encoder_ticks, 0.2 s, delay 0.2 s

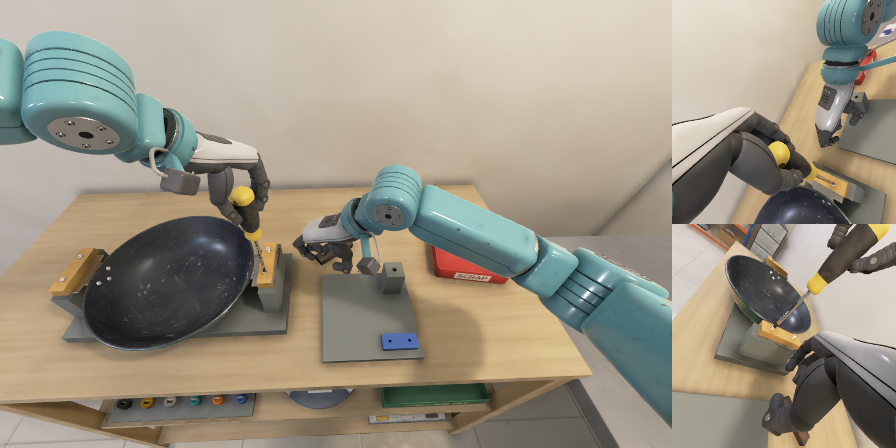R joints 62 24 -63 106 56 -71 9, 458 3 142, 0 0 -100, 48 88 0, 23, tips 16 21 106, 17 73 108, 6 44 74. L joints 131 44 -115 123 82 -51 51, 459 116 295, 0 1 -100, -84 54 0, 22, tips 15 -25 124, 24 -63 125, 6 -62 125. Torso joints 319. Base. Head -3 46. Camera 144 -4 576, 70 -4 -72, -5 -100 0
2758,2323,1327,3250,2691,1243,2147,23,16,21,106,17,73,108,6,44,74,3538,2554,737,3442,2978,1468,2623,22,15,-25,124,24,-63,125,6,-62,125,319,0,0,2048,2015,2568

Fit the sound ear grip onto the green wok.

2760,2322,1328,3251,2692,1241,2147,23,16,21,106,17,74,108,6,44,74,3337,2596,937,3282,3309,1423,1871,8,18,-47,118,22,-50,121,6,-54,122,318,0,0,2048,2014,2568
